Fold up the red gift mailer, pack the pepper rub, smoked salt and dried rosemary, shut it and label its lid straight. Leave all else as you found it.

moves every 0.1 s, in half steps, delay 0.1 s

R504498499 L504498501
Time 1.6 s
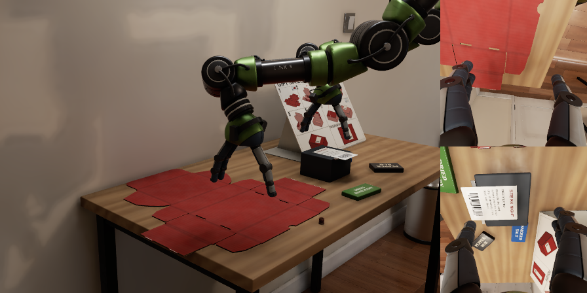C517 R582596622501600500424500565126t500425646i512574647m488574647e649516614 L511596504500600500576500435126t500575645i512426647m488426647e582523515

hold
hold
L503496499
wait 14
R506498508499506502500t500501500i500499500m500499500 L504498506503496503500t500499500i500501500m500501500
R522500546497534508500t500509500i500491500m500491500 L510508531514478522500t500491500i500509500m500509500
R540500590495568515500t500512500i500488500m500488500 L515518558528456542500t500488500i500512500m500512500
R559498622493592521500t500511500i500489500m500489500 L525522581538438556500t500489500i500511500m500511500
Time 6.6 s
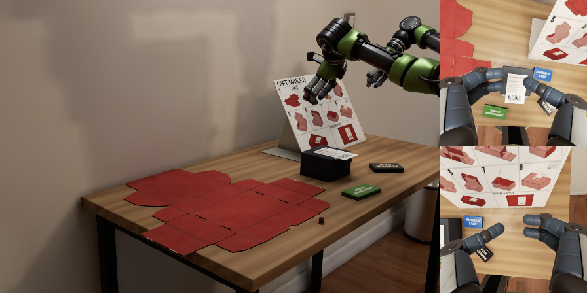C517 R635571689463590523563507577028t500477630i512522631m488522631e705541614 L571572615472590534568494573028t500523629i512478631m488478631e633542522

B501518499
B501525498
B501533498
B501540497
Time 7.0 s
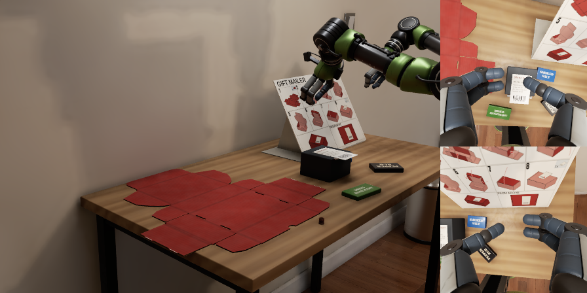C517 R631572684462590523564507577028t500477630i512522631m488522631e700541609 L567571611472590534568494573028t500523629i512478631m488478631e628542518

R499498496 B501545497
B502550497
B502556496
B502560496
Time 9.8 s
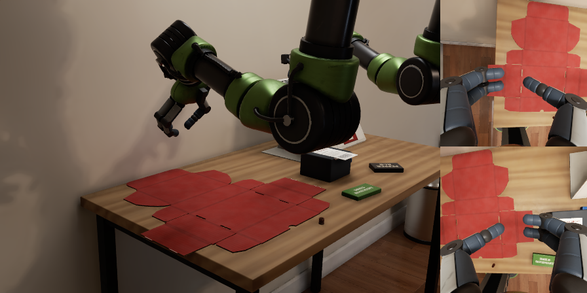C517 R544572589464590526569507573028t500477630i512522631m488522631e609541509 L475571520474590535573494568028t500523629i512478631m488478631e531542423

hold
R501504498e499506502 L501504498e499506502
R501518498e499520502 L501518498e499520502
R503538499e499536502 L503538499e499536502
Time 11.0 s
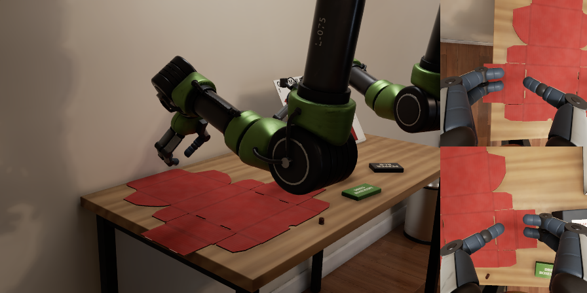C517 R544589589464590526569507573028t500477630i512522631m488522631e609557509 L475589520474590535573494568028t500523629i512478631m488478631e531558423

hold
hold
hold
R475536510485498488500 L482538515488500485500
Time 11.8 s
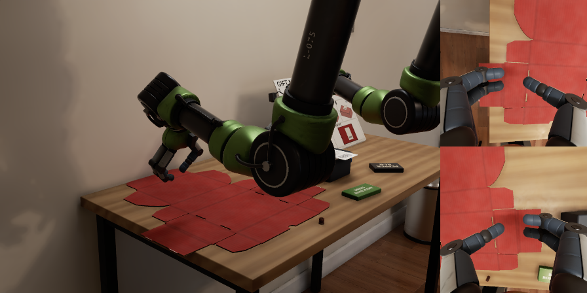C517 R538601592473595513569509572028t500477630i512522631m488522631e602558520 L471601524487596526572491569028t500523629i512478631m488478631e522560433

R446596521469496474500 L462596529475500468500
R464590511479498482500 L478590515482500479500
R482588502487500489500 L489586507
R494580498 L497578501
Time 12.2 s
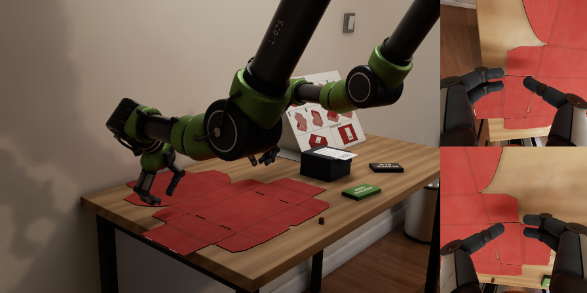C517 R528618597490599493569512571028t500477630i512522631m488522631e589547539 L463619530507599510570488571028t500523629i512478631m488478631e506551449

R501566498 L501566498
R503546497 L501544498500500500500
R503524497502500501500 L501524496
hold
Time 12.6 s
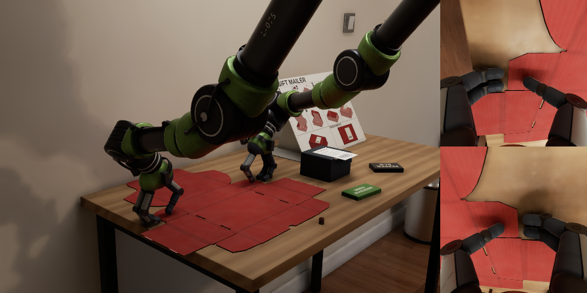C517 R527630597492599491569512571027t500477630i512521630m488521630e584539547 L463630531509599508569488571028t500523629i512478630m488478630e501547454

R502512494
Li500499502m500499502
hold
Ri500502502m500502502 L503512499
R497508490 L509510503t500499501
R491506484 L516506510
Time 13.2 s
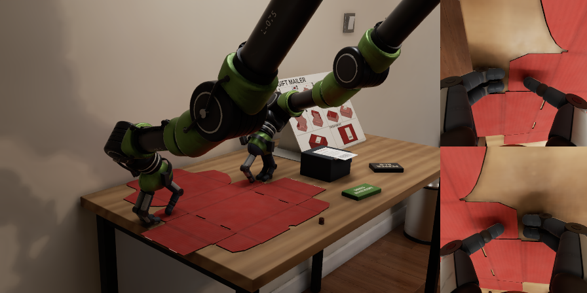C517 R527630597491599492569512571027t500477629i512521630m488521630e583539548 L463630531508599509569488571028t500524629i512479630m488479629e501546455

R486504478t500499501 L520504516i500498502m500498502
R485502476m500501502 L522502516i500498503m500498503
L518502510t500502501
R496502486 L515502505m500500502
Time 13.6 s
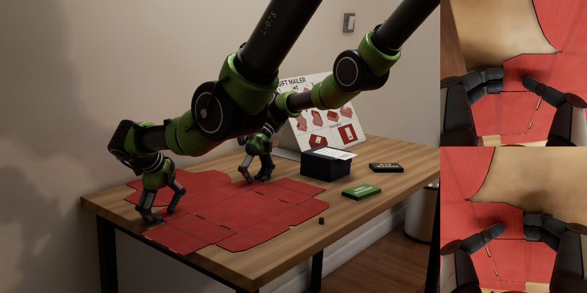C517 R525630595492599492569511571028t500477629i512523630m488523630e583541546 L464630533508599508569488571028t500522629i512477630m488477630e501546455

R498500489m500498501 L512502502i500502501
R500496489i500497501 L510498501m500504500
R500492489i500496500m500496500 L508496501i500505500
R500490489i500495499m500495499 L508490501i500506499m500506499
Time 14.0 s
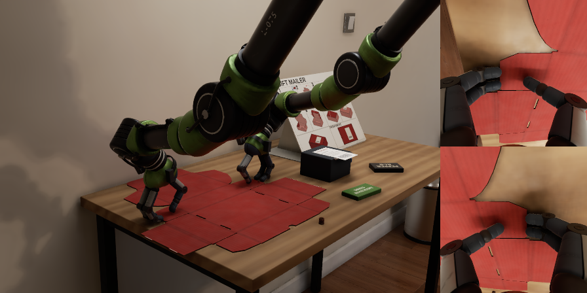C517 R524629595492599492569511571032t500477630i512526632m488526632e583541544 L465629534508599508569489571033t500523630i512474632m488474632e502547455

R499484491i500494498m500494498 L508484501m500507498
R497478490i500493498m500493498 L510478501i500507498m500508498
R496472488i500492497m500492497 L511472504i500508497m500509497
R493466485i500491497m500491497 L513466507i500509496m500509496
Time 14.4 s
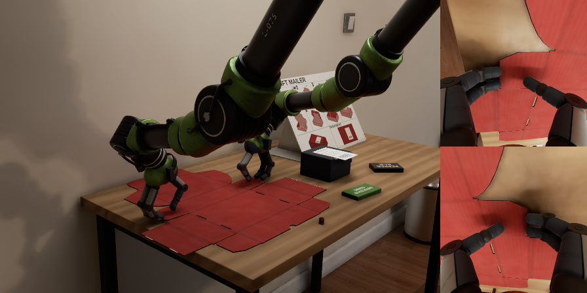C517 R524627595492599492570512571033t500477630i512526633m488526633e584543543 L465627534508599508569488571033t500523630i512474633m488473633e503547454

R488460481i500490496 L517460512i500510496m500510496
R481456474m500490496 L523456519503500499500i500510495m500511495
R473454467498498506500i500489495m500489495 L531454526505500498500i500511495m500511495
R466454458496498511500m500489496 L541454535512502496500m500511495
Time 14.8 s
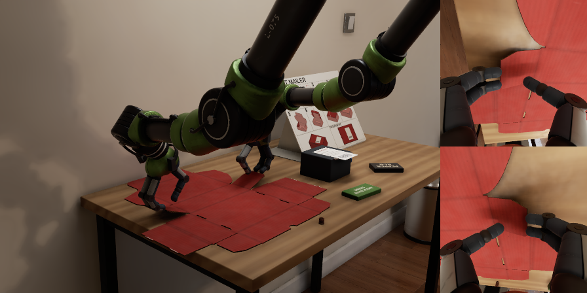C517 R523621593492599492570511571032t500477630i512526632m488526632e586545540 L466621535508599508569489571032t500523630i512475632m488474632e505548453

R455460446493496527500i500489496m500489497 L552458546527504495500i500510497m500511497
R450470438489492543500 L560468553541508491500
R449492435486490557500i500496500 L562490554556510490500m500504502
R454510439486490565500i500500502m500501504 L559510548563510488500i500499502m500499504
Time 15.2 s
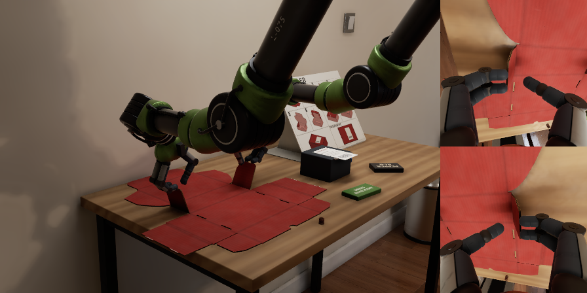C517 R517613586480597490566521572021t500477630i512515627m488514625e587549535 L473613542510597520570479568021t500523630i512485626m488486625e508551452

R457526440485490567500i500503503m500505506 L556526545568510488500i500497503m500495506
R458532445488490566500i500506503m500506505 L553532542566510487500i500494503m500494504
R461544448491494550500i500506502m500506503 L549544541549506492500i500494502m500494503
R463554455495496532500i500505501m500506502 L542554536532502494500i500495501m500494502
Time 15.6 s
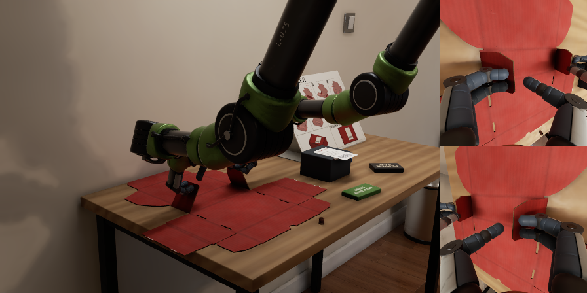C517 R508616577448583480549548573023t500477630i512517629m488516630e591551532 L483616551519583552572452551023t500523630i512483629m488484630e511553448

R473542467m500506501 L529542525i500497501m500495502
R489520483498500506500 L513520511m500496501
R506488502m500503500 L498488493
R521466514 L486466480502502501500
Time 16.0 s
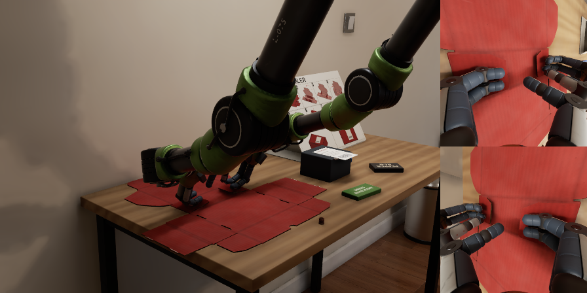C517 R503622571438575477540556572028t500477630i512521630m488522631e588549534 L488622556521575562571444543028t500523630i512479631m488479631e510551451

R531456526 L470454466m500498500
R534456531 L458456456
R523468519 L453468447
R504480501m500499499 L450482444m500501499
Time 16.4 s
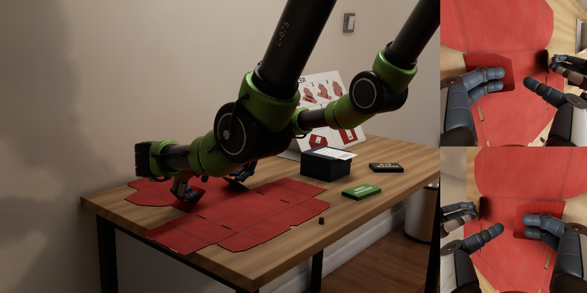C517 R507617575437575477541556572029t500477630i512522630m488524631e591551533 L484616552522575563571444542029t500523630i512478631m488477631e511553447

R483488481 L447490441
R468494465m500498499 L445494440
R457496453 L445496440m500501500
R453498447 L446498443
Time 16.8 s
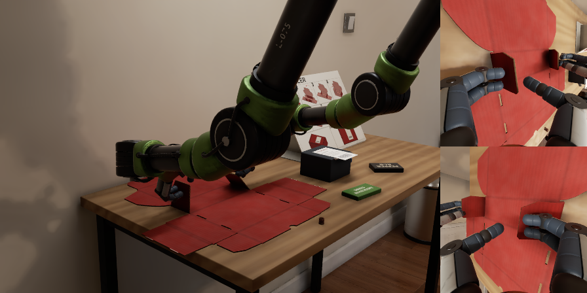C517 R505614574437575477541556572029t500477630i512522630m488523630e591552531 L475614543522575563571444542028t500523630i512478631m488477631e509554443

R456498451 L451498447
R462498457 L456500451
L463498460
R491498488m500499501 L468498465
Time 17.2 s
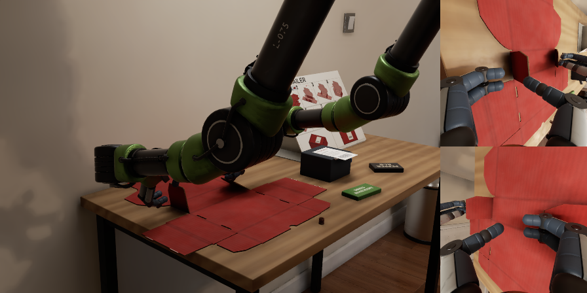C517 R498614566438575477541556572028t500477630i512522630m488522630e590553527 L467614534522575563571444542028t500523630i512478631m488478631e506554440

R507500505 L472500471
R516502514 L478502473
R516502514m500501500 L486502480
hold
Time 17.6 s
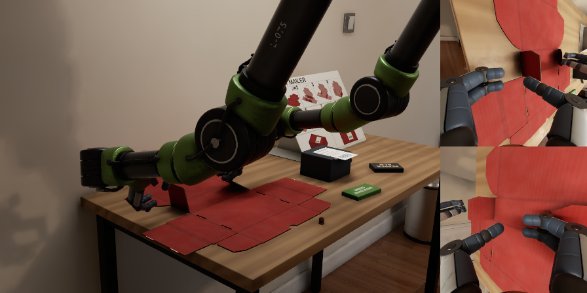C517 R497614565438575477541556572027t500477630i512522630m488520631e590553527 L461614528522575563571444542028t500523630i512478631m488478631e503553439

Rm500502500
hold
hold
R503498499
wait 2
